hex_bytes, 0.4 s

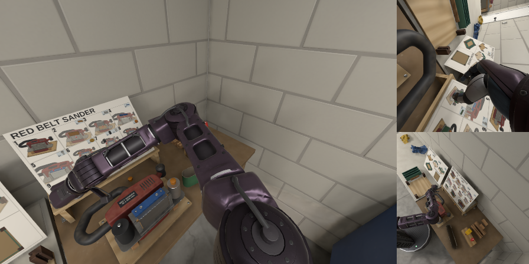R -396 455 262, -36 78 51, -77 6 -64, 19, tips 13 17 104, 13 62 105, 5 37 62, -8 34 55, -18 33 50. Base. Head -58 37. Camera 659, 0 60 80, 100 0 0

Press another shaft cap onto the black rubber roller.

8017F27FD800800800C2880080080080080080080080080080080080080080080077F52D89B800800
